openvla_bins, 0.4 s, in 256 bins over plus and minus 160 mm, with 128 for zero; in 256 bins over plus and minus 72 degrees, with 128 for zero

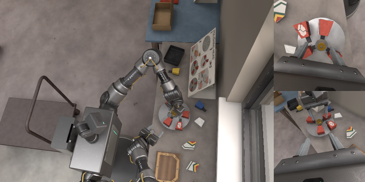R 123 241 1648, 56 -33 76, 78 52 -34, 64. L 252 145 1759, 7 49 87, -72 -58 39, 74. Camera 1799, -13 -40 -91

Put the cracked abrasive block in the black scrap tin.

128 128 128 128 128 128 149 135 146 123 107 112 119 172
